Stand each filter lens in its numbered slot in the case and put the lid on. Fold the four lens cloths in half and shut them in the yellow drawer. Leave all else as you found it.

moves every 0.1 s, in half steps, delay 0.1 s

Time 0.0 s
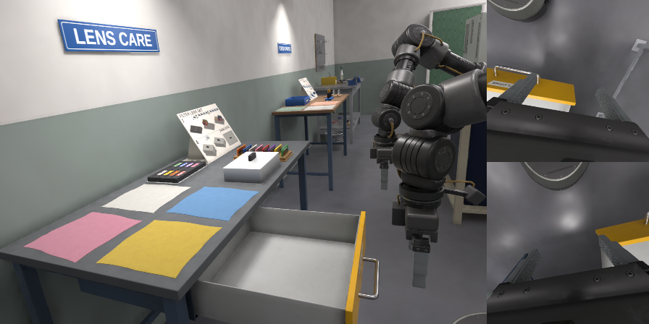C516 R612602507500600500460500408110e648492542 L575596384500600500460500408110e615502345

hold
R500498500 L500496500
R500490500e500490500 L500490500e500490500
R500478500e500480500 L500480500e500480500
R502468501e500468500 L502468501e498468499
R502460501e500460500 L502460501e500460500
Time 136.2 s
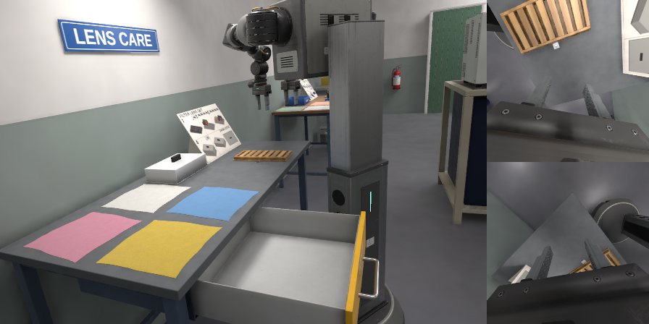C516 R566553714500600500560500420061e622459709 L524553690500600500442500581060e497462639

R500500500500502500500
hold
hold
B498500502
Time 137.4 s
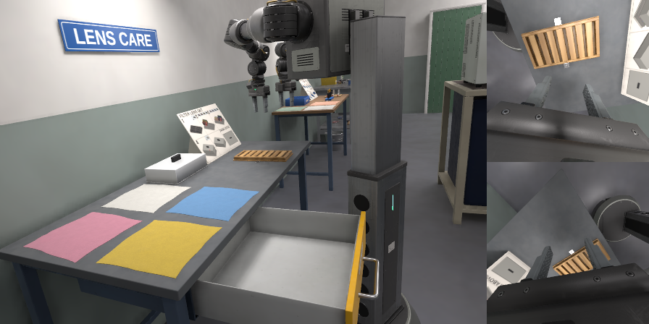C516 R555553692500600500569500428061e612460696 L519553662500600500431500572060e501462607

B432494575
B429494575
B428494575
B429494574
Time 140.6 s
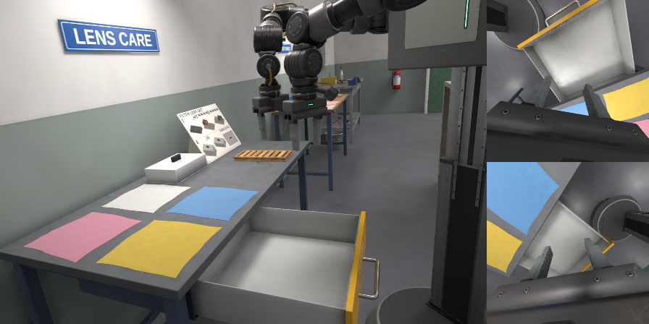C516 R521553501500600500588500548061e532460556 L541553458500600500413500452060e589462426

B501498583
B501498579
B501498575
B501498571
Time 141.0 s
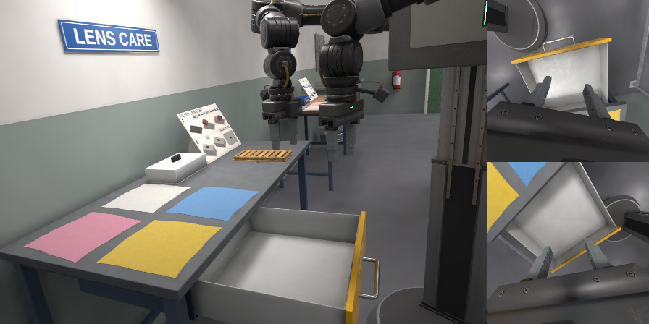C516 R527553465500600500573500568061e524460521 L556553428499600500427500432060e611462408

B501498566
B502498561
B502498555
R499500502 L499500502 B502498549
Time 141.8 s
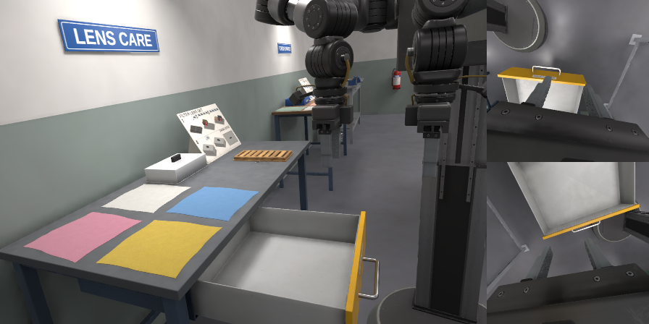C516 R547553422500600500548500588061e527460474 L586553396499600500452500412060e644462394

R499498504 B501498507
L499500502 B505498499
B513498493
B523497489
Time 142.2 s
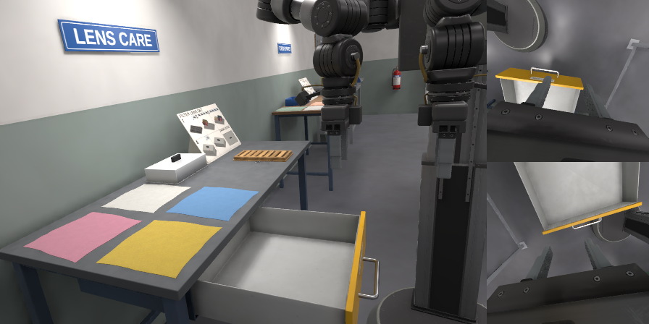C516 R549553419500600500546500589061e527460471 L589553394499600500454499411060e646462394

B533498490
R494506493 B542498490
B549498486
B555498480
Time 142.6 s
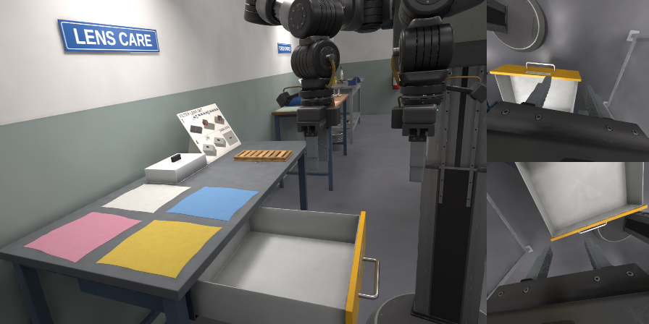C516 R536553418500600499552500585061e518460470 L574553389499600499448499415060e632462385

B561498477
R497500503 L496500505 B564499474
B564499473
B564499470
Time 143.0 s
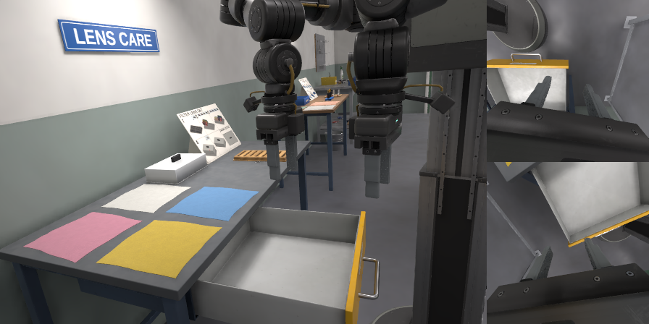C516 R515553409500600500559500580061e501460463 L550553378499600500441500419060e607462369

B561499471
B558499472
B552500474
B543500479
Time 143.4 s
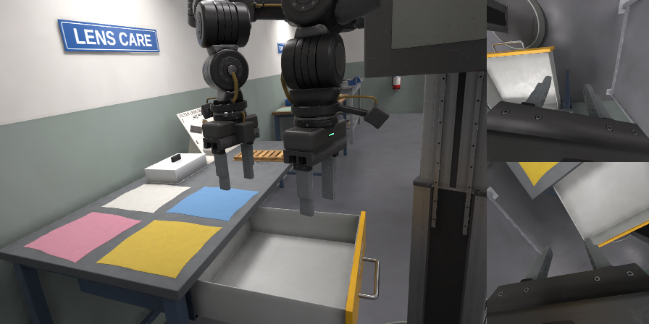C516 R491553403500600500567500574061e483460459 L523553368500600500433500426060e579462354

B537501482
R506496502 L506496500 B527501486
B517501491
hold
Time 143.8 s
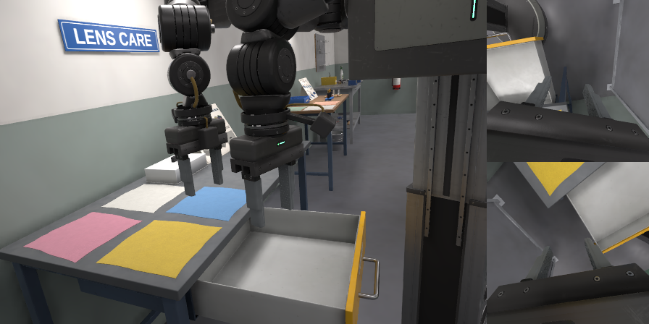C516 R476553400500600500571500570061e472460456 L507553364500600500429500429060e562462346

hold
hold
hold
R498502499
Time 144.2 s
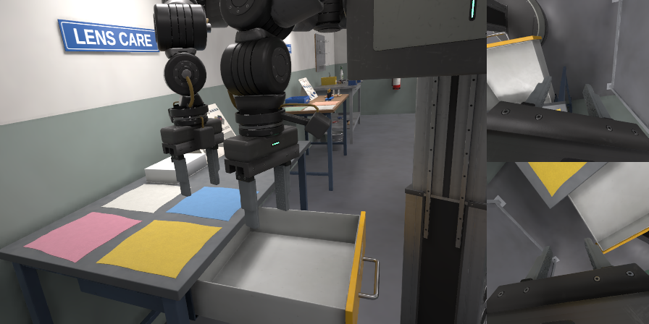C516 R476553400500600500571500570061e471460455 L506553363499600500429500430060e561462345

hold
hold
hold
hold
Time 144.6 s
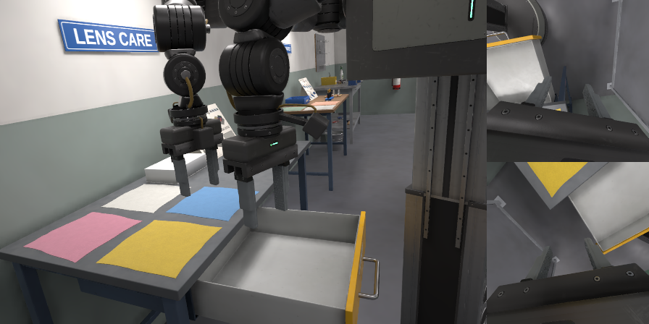C516 R475553400500600500572500570061e471460456 L505553363500600500429500430060e561462346

B500500499
B502500490
B504500474
R497502503 B507500455
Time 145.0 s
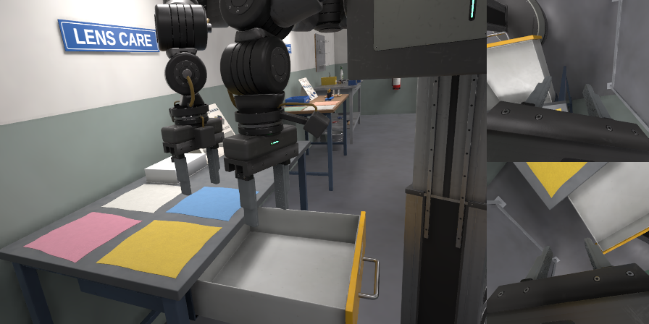C516 R475553401500600500572500569061e471460457 L505553364499600500428499431060e560462346

L495500507 B508500442
B510499433
R500500506 B510499430
R501498503 B510499433
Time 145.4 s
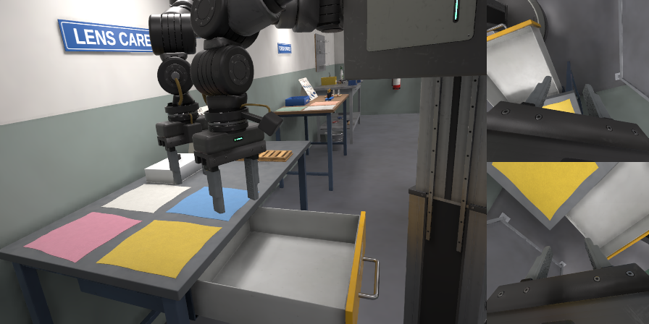C516 R467553422500600500582500557061e472460477 L491553381499600500418500442060e543462354

B509499442
B507500456
R502498494 B504500472
L501500496 B502500488
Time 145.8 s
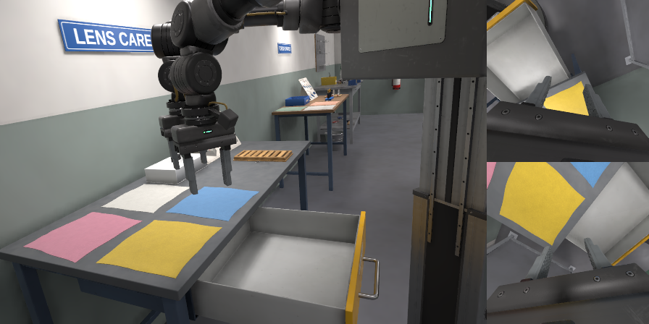C516 R463553447500600500590500543061e477460500 L479553402500600500410500457060e526462367

R503498493 L502500494 B503500491
B507500482
R500500500 L501500498 B511500469
B516499457
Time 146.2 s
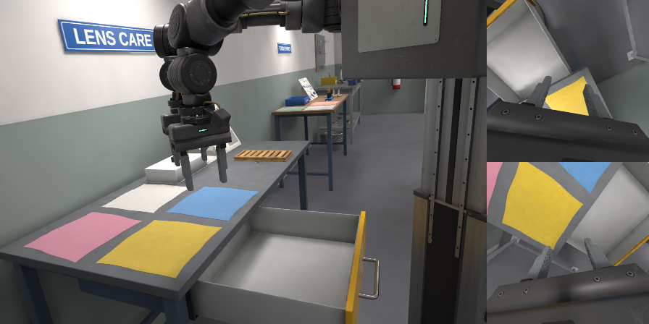C516 R463553451500600500592500539061e479460505 L477553406499600500408499461060e521462369

L494502509 B519499447
B522499437
R501500503 B525498429
B527498424
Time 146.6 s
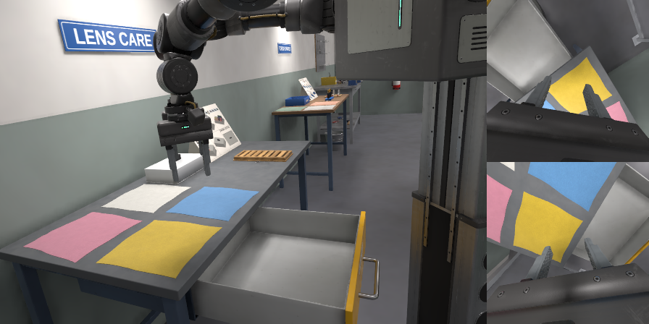C516 R458553472500600500597500525061e482460522 L466553425500600500403500475060e505462382

B528498421
R499500502 B528498419
B528498419
B528498422
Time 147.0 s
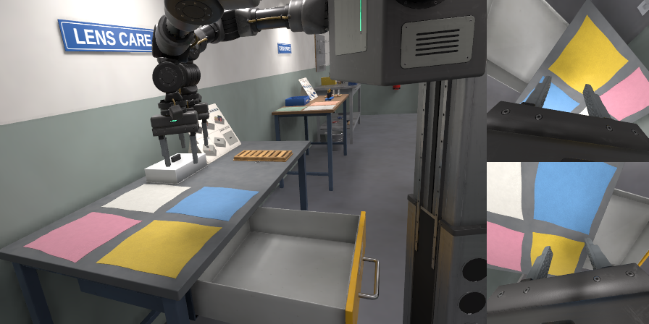C516 R458553502500600500600500502061e494460546 L455553455500600500400500498060e483462405

B527498426
B524498433
B521498441
R501498496 B517499451
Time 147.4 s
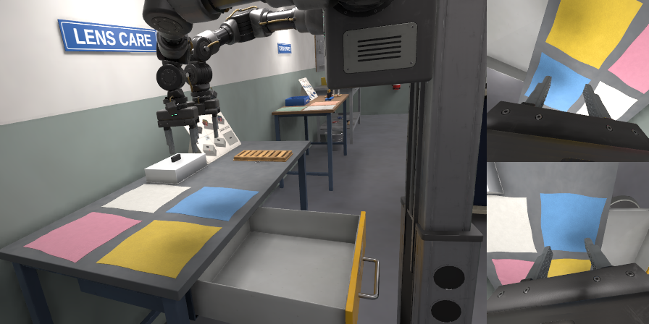C516 R465553532500600500598500480061e509460567 L452553487500600500402500520060e468462431

B514499460
R500498496 L501498496 B510499472
R500498496 L500498496 B506499484
R498498495 L498498495
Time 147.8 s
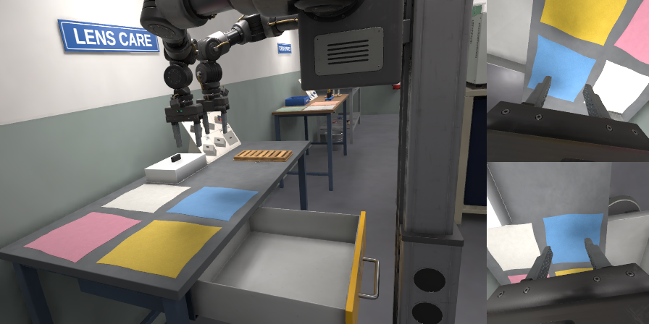C516 R472553548500600500595500468061e519460576 L453553504500600500405500531060e462462446

hold
hold
hold
hold
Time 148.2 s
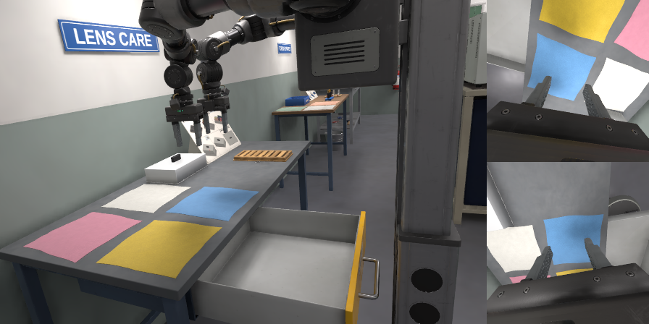C516 R472553548500600500595500468061e520460577 L453553504500600501405500532060e461462447

R501502503
hold
L501500498
hold
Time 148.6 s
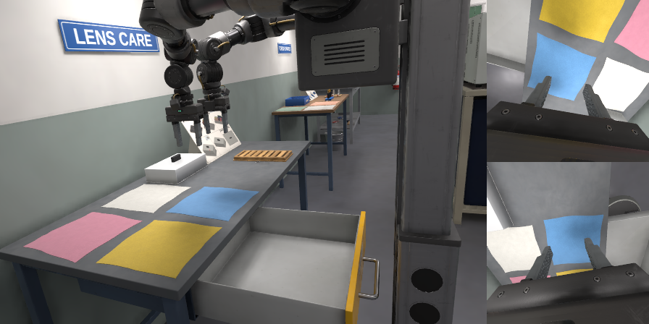C516 R472553548500600500595500468061e520460577 L453553505500600500405500532060e461462447

hold
hold
R500504500 L500504500 B500500500
R500514500e500514500 L500514500e500514500
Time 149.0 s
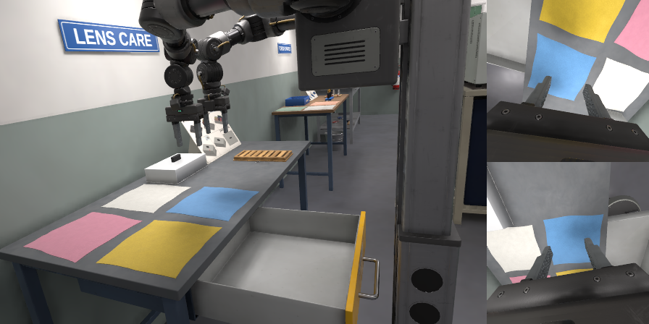C516 R472553548500600500595500468061e520460577 L453553504500600501405500532060e461462447

R500530500e500530500 L500530500e500530500
R500546500e500546500 L500546500e500546500
R500556500e500554500 L500556500e500554500
R500560500e498558499 L500560500e500558500
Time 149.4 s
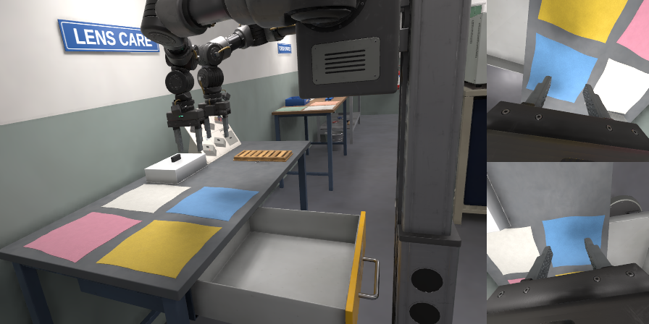C516 R472558548500600500595500468061e520465577 L453559504500600501405500532060e462468447

R500556500e500554500 L500556500e500554500
R501548498e500550500 L500548500e500550500
R501544498e500548500 L500544500e500546500
R501540498e502544501 L501540498e498542499
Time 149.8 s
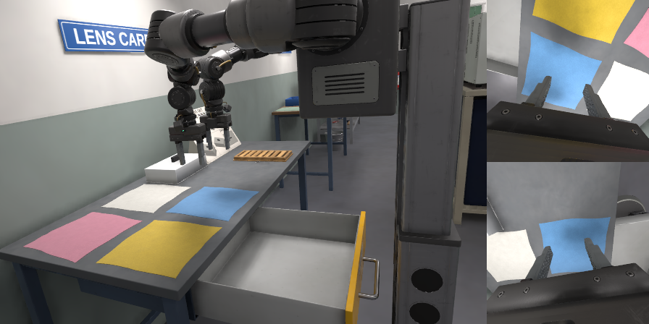C516 R472570548500600500595500468061e519476577 L453570504500600500405500532060e462479447

R500528500e502532501 L501528498e499532497
hold
hold
hold
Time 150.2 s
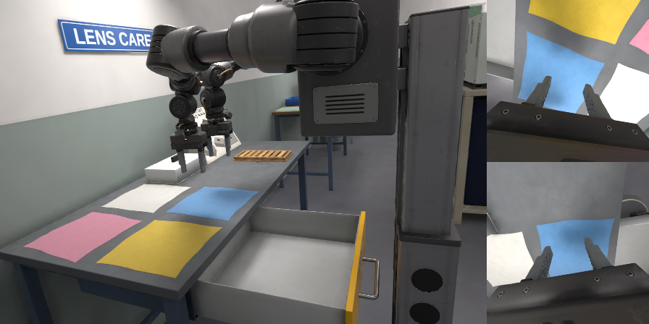C516 R472576548500600500595500468061e520483577 L453576504500600500405500532060e461485447

hold
L500502500
R500502500
R501514496500502500500 L501512498500502500500
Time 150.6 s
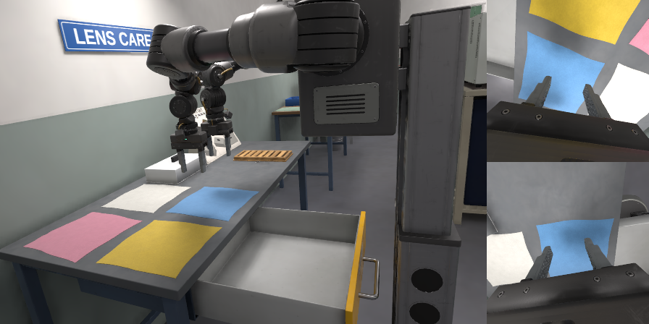C516 R472575548500600500595500468061e520482577 L453575504500600501405500532060e461485447

R505528493500504500500 L502528494500506500500
R507546488500508500500 L502548490500508500500
R508560486500512500500 L501562487500512500500
R509568484500514500500 L501568487500512500500
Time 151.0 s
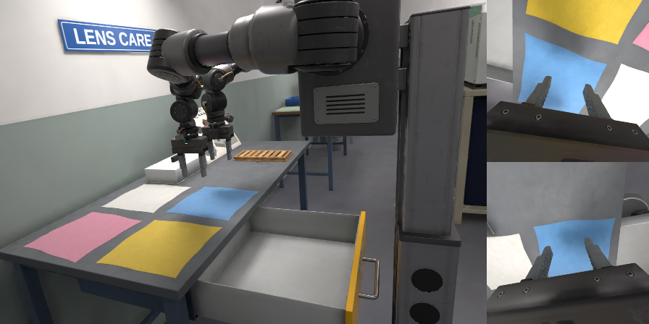C516 R473580547500600500594500465061e519486577 L453580503500600500406500535060e461488447

R511570483500512500500 L502570486500514500500
R511570483500510500500 L503568488500512500500
R510570487500510500500 L503570488500510500500
R506566491e493544486 L503566493500506500500
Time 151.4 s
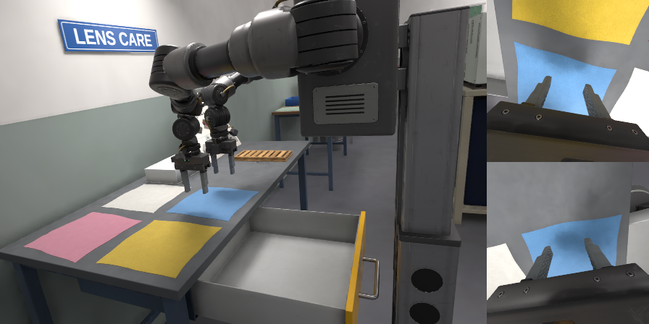C516 R475594544500600500590500457061e518496575 L453594501500600500410500543060e461497446

R503560497e493536486 L500560496
R501550498 L500548500
R501538498 L502538501
R501520498 L502520501
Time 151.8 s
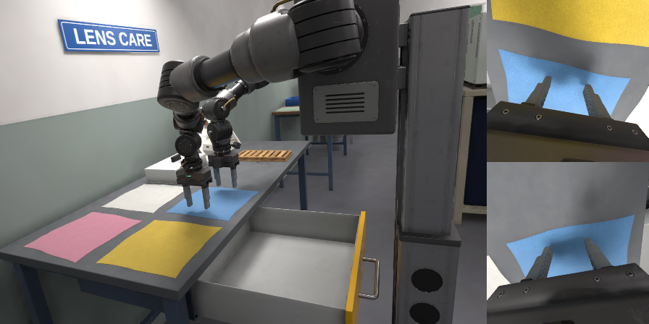C516 R475606543501600500589499455061e516503572 L453606500500600500411500546060e464505448

L501508498
R500500500
hold
hold
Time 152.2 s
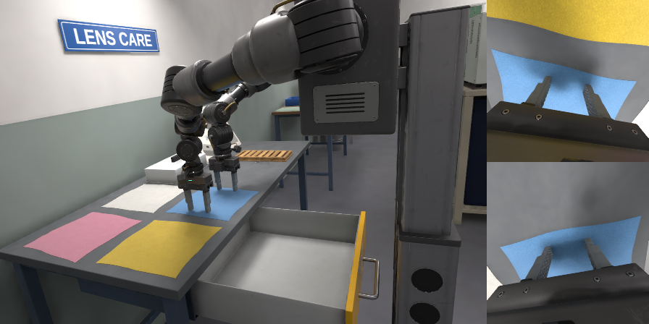C516 R475609542500600500589500455061e516505572 L453609500500600500411500546060e465508448

R500500500500502500500
hold
R500502500 L500502500
R500504500 L500504500
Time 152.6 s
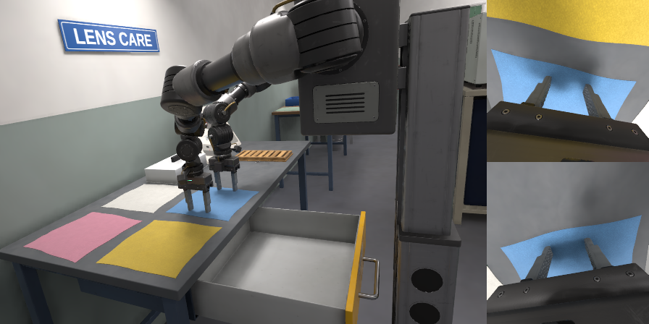C516 R475609542500600500589500454061e516505572 L453609500500600500411500546060e465508448

R500506500 L500506500
R500506500 L500506500
R500506500 L503506499
R500506500 L503506499
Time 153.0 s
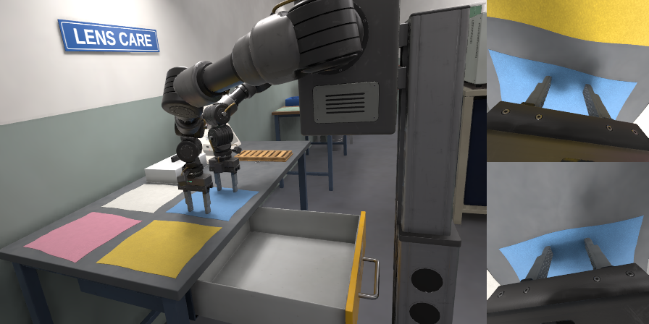C516 R475610542500600500589500454061e516506572 L453610500500600500411500545060e465508448

L503506499
R500506500
hold
hold
R500506500500500500490 L502506501500500500490
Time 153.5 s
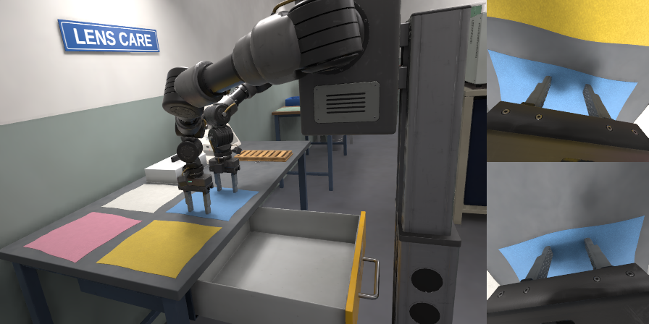C516 R475610542500600500589500454061e516506571 L453610500500600500411500545060e466509449

R500506500500500500490 L502506501500500500490
R500504500500500500490 L500506500500500500490
R500506500500500500490 L498506499500500500490
R500506500500500500490 L498506499500500500490
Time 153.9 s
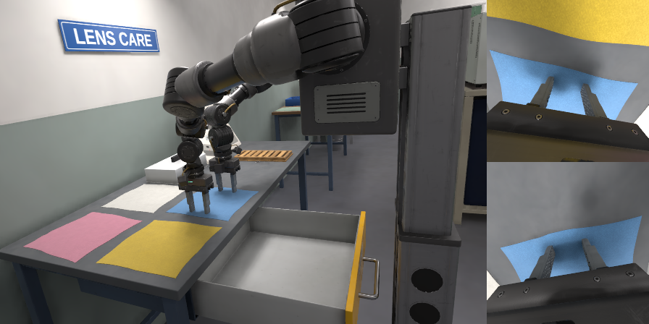C516 R475610542500600500589500454051e516507571 L454610500500600500411500545050e466509449

R500506500500500500490 L500506500500500500490
R499506502500500500490 L500506500501500498490
R499506502500500500490 L499506502501500498490
R499506502500500500490 L497506501500500500490
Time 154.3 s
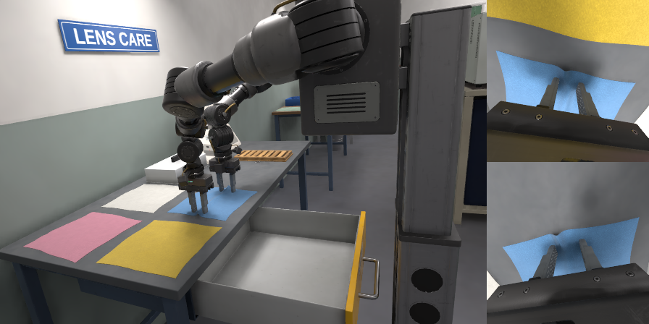C516 R475610542500600500589500454043e516507571 L454610500500600500411500545027e466509448

L500506500500500500490
R502506501500500500490 L500506500500500500490
R500506500500500500490 L500506500500500500491
R500506500500500500490 L500506500500502500492
